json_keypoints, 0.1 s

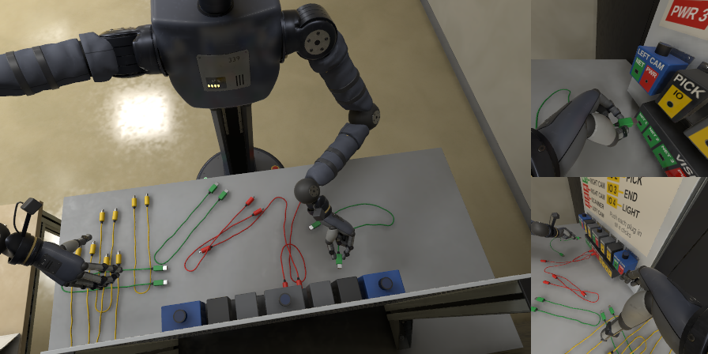R 493 -350 296, -28 37 -88, 79 61 0, 96, tips 15 -12 123, 21 106 124, 4 106 125, -13 107 122, -28 104 102. L 550 257 104, 73 -13 -67, -16 -99 2, 4, tips 16 -33 124, 16 -60 125, 6 -45 63, -10 -44 56, -22 -42 51. Base. Camera 709 6 1108, -40 7 -91, 15 99 1
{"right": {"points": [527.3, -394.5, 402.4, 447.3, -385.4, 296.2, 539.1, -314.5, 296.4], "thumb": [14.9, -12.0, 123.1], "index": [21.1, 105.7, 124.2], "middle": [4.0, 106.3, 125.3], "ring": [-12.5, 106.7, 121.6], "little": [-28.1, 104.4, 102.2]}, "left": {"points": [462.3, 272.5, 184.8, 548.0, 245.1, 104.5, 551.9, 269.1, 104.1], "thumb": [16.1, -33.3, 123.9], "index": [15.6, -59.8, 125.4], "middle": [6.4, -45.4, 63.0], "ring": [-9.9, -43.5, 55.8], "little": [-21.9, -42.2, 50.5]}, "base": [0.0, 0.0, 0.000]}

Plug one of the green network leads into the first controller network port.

{"right": {"points": [527.4, -394.6, 402.1, 447.4, -385.5, 295.9, 539.2, -314.6, 296.2]}, "left": {"points": [471.2, 260.2, 164.6, 560.5, 247.7, 84.7, 560.8, 267.7, 84.5], "thumb": [17.2, -40.1, 122.0], "index": [16.7, -52.1, 122.4], "middle": [6.3, -44.9, 63.3], "ring": [-10.1, -43.0, 56.4], "little": [-21.9, -41.2, 51.5]}, "base": [0.1, 0.0, 0.000]}
